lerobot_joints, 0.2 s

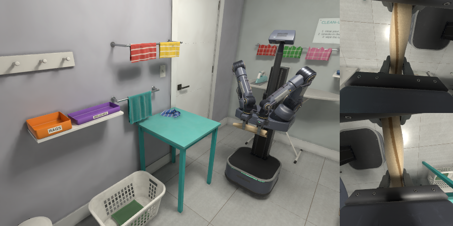R joints -22 44 7 104 -32 47 -36, 414 -20 83, -1 0 -100, 100 -2 -1, 31. L joints -10 38 10 110 -37 45 -44, 417 99 82, 0 0 -100, -100 2 0, 30. Torso joints 442. Base. Camera 1824 464 796, -67 -62 -40, -68 73 1
{"right_j1.pos": -22.1, "right_j2.pos": 44.1, "right_j3.pos": 7.4, "right_j4.pos": 104.4, "right_j5.pos": -32.1, "right_j6.pos": 46.6, "right_j7.pos": -35.5, "right_grip.pos": 28, "left_j1.pos": -9.6, "left_j2.pos": 37.7, "left_j3.pos": 9.9, "left_j4.pos": 110.3, "left_j5.pos": -36.7, "left_j6.pos": 45.1, "left_j7.pos": -44.4, "left_grip.pos": 27, "t1.pos": 442.3, "forward.pos": 0.0, "left.pos": 0.0, "turn_left.pos": 0.0}

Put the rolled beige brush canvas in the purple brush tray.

{"right_j1.pos": -22.1, "right_j2.pos": 44.0, "right_j3.pos": 7.4, "right_j4.pos": 104.4, "right_j5.pos": -32.1, "right_j6.pos": 46.5, "right_j7.pos": -35.5, "right_grip.pos": 25, "left_j1.pos": -9.6, "left_j2.pos": 37.8, "left_j3.pos": 10.0, "left_j4.pos": 110.2, "left_j5.pos": -36.6, "left_j6.pos": 45.2, "left_j7.pos": -44.5, "left_grip.pos": 24, "t1.pos": 442.3, "forward.pos": 0.0, "left.pos": 5.1, "turn_left.pos": 0.0}
